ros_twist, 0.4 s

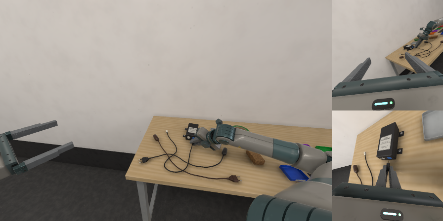R 513 -544 30, 70 -9 -71, -65 -49 -58, 12. L 666 25 256, 28 -96 -7, -93 -25 -26, 128. Camera 127 -56 552, 71 -53 -46, -60 -80 0

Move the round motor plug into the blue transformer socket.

right_twist: {linear: {x: -0.001, y: -0.009, z: 0.000}, angular: {x: 0.21, y: -0.27, z: 0.00}}
right_gripper: {position: 0.000}
left_twist: {linear: {x: -0.001, y: -0.001, z: 0.000}, angular: {x: 0.00, y: 0.00, z: 0.00}}
left_gripper: {position: 0.128}
